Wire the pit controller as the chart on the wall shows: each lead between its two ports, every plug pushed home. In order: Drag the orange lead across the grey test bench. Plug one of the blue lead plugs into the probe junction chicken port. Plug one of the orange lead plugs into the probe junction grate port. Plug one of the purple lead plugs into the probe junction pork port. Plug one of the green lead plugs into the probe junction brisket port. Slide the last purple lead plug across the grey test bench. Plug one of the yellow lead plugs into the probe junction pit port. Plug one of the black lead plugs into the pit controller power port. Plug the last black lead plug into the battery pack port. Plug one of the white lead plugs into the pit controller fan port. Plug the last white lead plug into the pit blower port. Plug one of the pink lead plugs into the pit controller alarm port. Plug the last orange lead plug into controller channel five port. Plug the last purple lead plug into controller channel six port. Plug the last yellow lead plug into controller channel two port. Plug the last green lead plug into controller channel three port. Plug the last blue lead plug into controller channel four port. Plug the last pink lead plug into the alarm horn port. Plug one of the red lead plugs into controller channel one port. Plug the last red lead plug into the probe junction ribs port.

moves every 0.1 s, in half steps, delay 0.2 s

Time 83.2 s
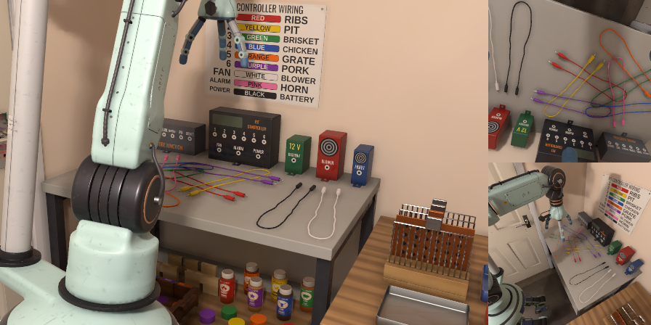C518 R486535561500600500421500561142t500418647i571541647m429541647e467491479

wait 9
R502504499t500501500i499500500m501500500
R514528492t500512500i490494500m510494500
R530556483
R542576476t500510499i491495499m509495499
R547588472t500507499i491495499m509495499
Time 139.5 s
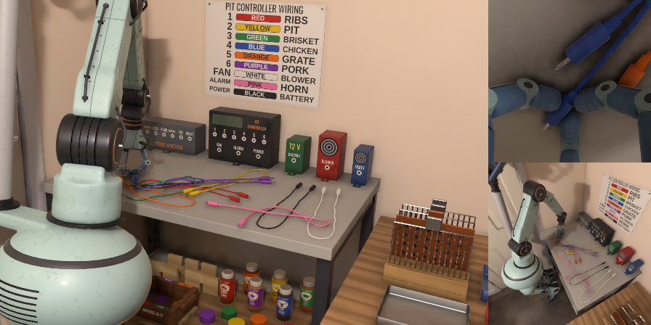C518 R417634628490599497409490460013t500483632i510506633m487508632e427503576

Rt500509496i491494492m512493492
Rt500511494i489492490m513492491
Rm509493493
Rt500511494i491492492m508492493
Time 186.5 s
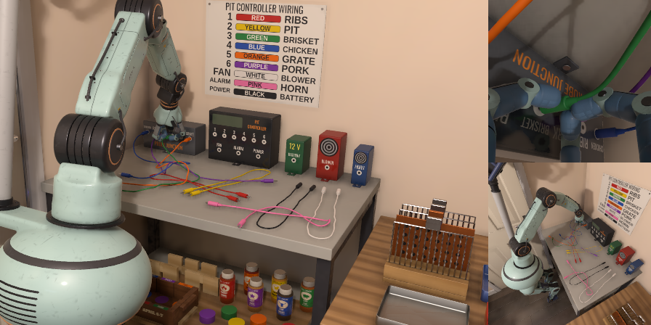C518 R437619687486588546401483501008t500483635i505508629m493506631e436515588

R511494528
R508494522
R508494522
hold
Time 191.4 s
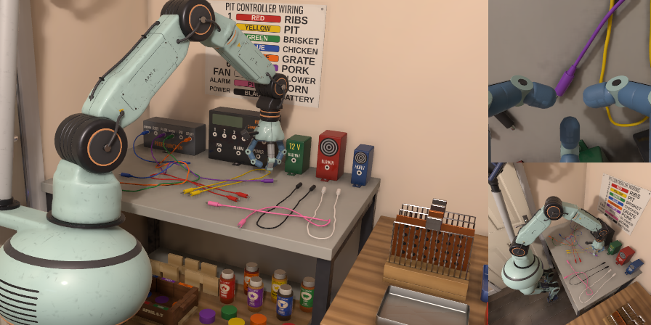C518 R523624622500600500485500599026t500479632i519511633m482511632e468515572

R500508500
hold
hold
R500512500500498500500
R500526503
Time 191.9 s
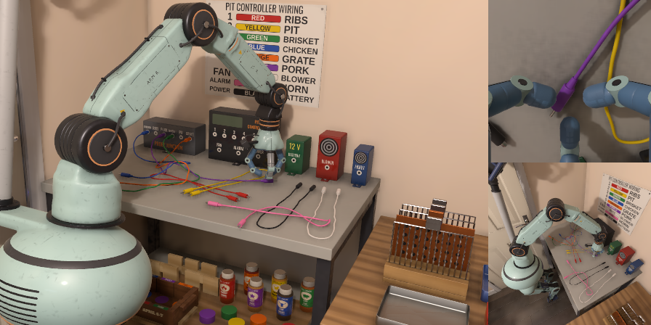C518 R522629622500600500485500599026t500479632i519511633m482511632e470518574

R500526503
R500518500
R500510500
hold
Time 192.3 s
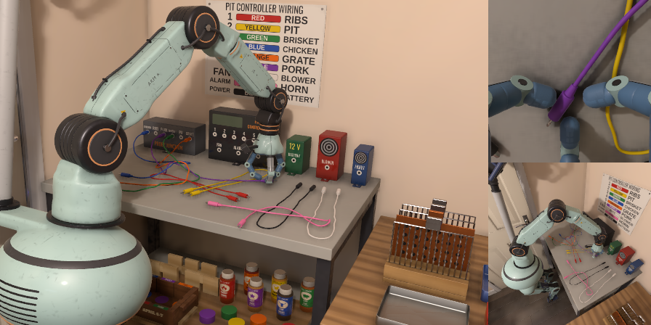C518 R523633623500600500484500599026t500479632i519511633m482511632e471520575

R500502500
hold
Rt500504500i496498500m504498500
hold
Rt500504500i496498500m504498500
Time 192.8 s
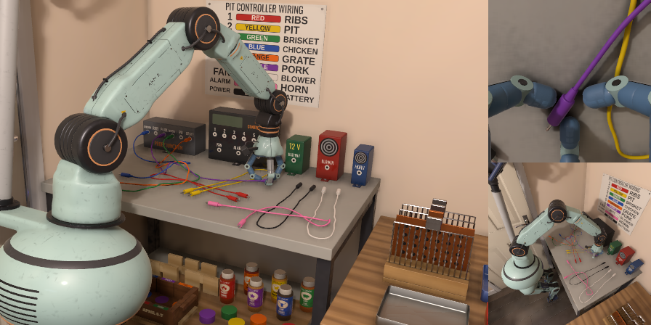C518 R523634623500600500484500599026t500479632i518510632m482511632e471520575

Rt500504500i496498500m504498500
Ri496498500m504497500
Rt500498500i496498500m499500500
Rt500501499i498498498m502498498
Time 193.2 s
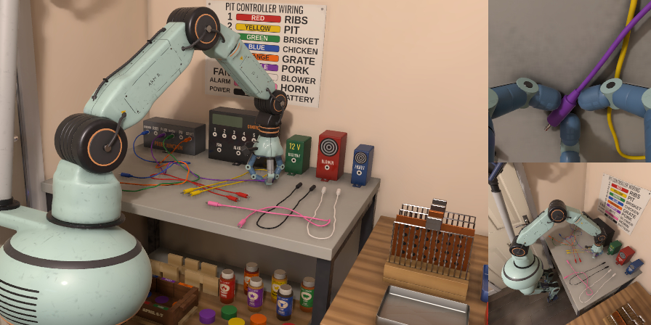C518 R522634623500600500484500599017t500484632i514508632m486509632e471520575

Rt500505497i494496495m507495495
Rt500510494i490494491m512493491
Rt500510494i490493492m511493492
Rt500511494m509493494
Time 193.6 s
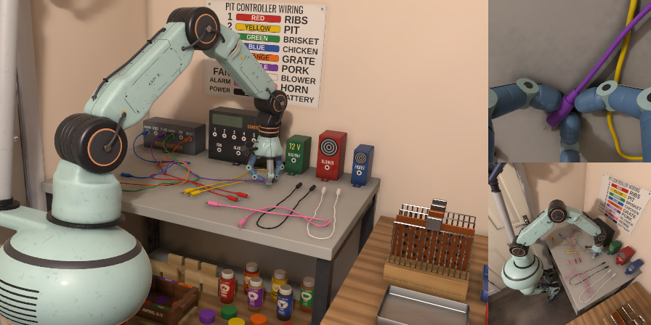C518 R522634623500600500484500599012t500484632i511507631m488507631e471520575

Rt500509496i494494497m504494497
Rt500507496i497494498m502494498
Rt500507496
hold
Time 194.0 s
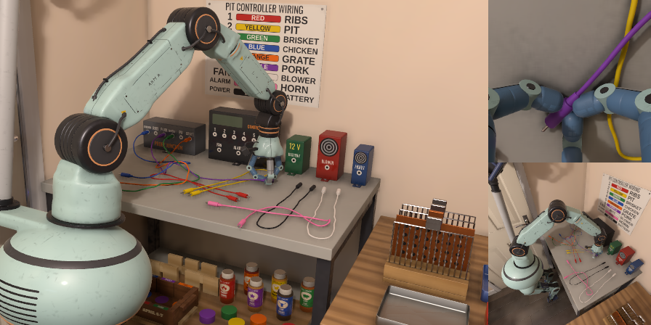C518 R522634623500600500484500599007t500485631i508507630m493507630e471520575

R500498500
R497480497
R489460494
R471444485500502500500i497493496m501493497
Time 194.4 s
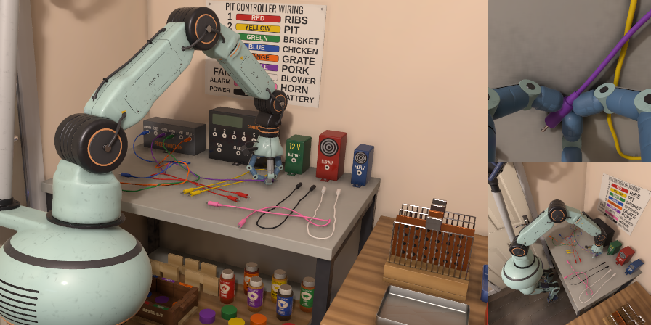C518 R522634623500600500484500599008t500485632i509507630m493507630e471520575

R454438474500510500500t500508494
R440444465500530500500t500509494
R432456461499548498500t500510493i495492495m503492496
R434470464499558498500t500511492i494491494m504491494
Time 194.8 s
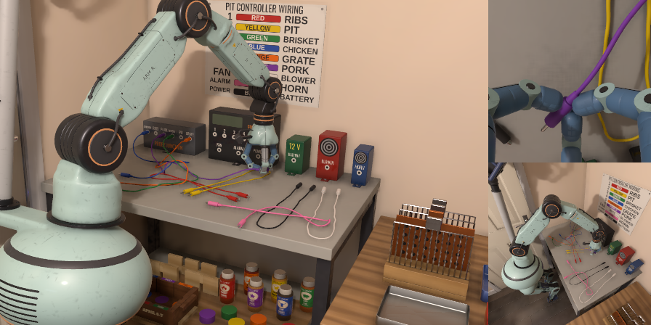C518 R517623619500600500487500599008t500485632i509506630m492506630e464511570

R443480468499562498500t500512492m505491494
R445484471499562498500
R445488471497562497500t500511492
R444492469496562498500
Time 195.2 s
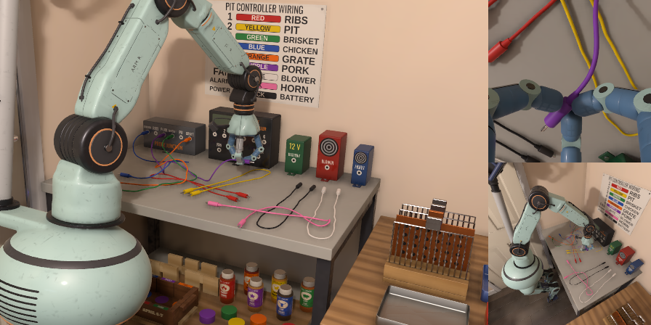C518 R503615611502600500528500596007t500485632i508506630m492506630e453501562

R445494471497562500500
R447496469497562500500m504490495
R446500468496562498500
R444502469496562498500i495491495
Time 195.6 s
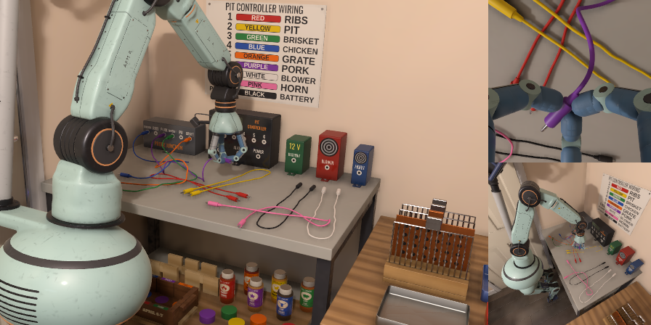C518 R491613605504600497568500573007t500485632i508506630m492506630e445495556

R445504471496562498500
R446506468496562501500
R446508468496562501500
R440514467496562501500
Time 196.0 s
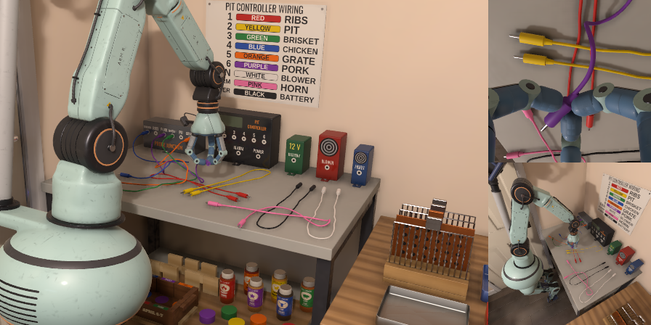C518 R479614598503600493594499534007t500485632i508506630m493506630e439492551

R434522464496560501500i496490495m503490495
R428532459496544501500
R425544456496526501500
R437554464498512501500
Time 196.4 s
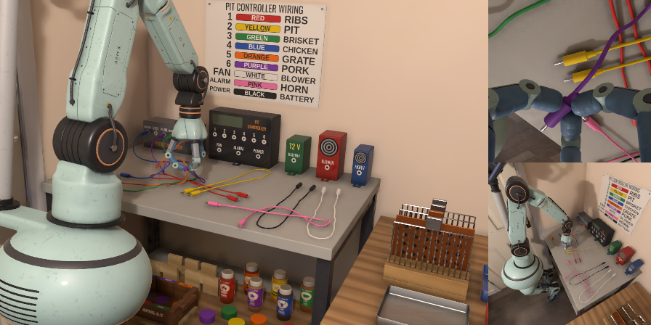C518 R465617590499599490599500488007t500485632i508505630m493506631e435490548

R456558474498504501500
R477546486i497491495m502490495
R490532495
R497518500
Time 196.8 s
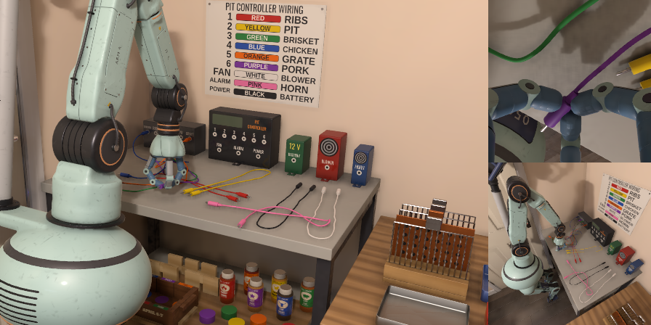C518 R452628582498599488597499476007t500484632i509505630m493505631e435491551

R500506500
hold
hold
Rt500510494i498493497m501493497
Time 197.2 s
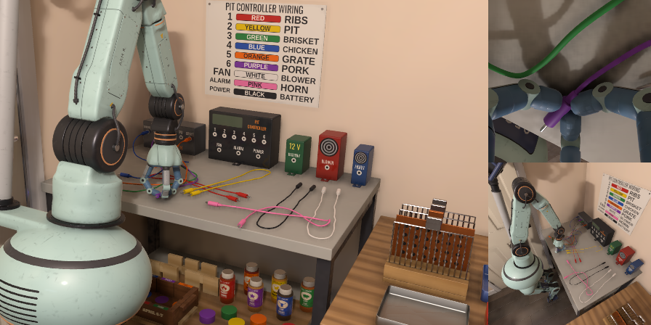C518 R451633582497599488597500476007t500484632i509505630m492505631e437493555

Rt500503498i499498499m500497499
Rt500499500i501500500m499500500
Rt500497500i503501500m497502500
Rt500495500i505502500m495503500
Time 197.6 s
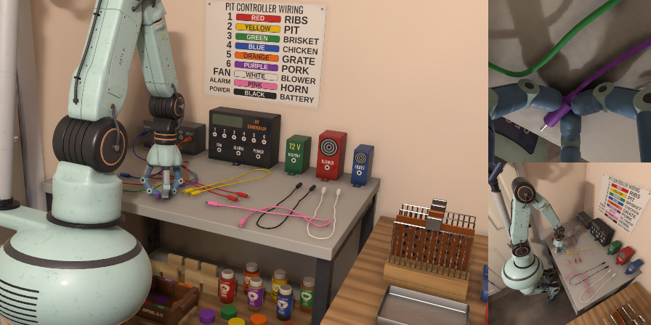C518 R451633582497599488597500476008t500483632i509506631m492506631e437493555

Rt500494500i509505501m490505501
Rt500497500
Rt500501500
Rt500502500i502501501m498501501
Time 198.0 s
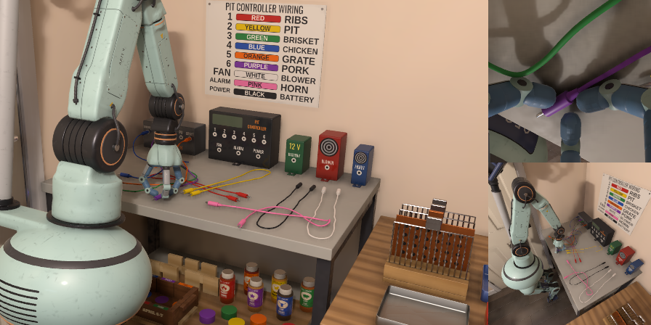C518 R451633582497599488597500476022t500477632i515509631m486509631e437493555

Rt500501500m499500501
hold
hold
R500498500
